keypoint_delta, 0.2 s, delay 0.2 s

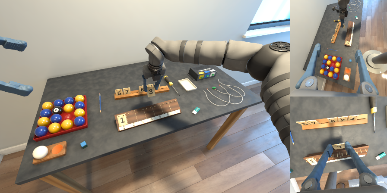R 32 458 542, -7 97 25, 95 -1 30, 44. L -305 169 279, 48 67 56, 38 41 -83, 124. Camera 610, 0 70 72, 100 0 0

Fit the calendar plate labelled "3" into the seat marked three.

R434516448522507439512508440 L500500500500500500500500500
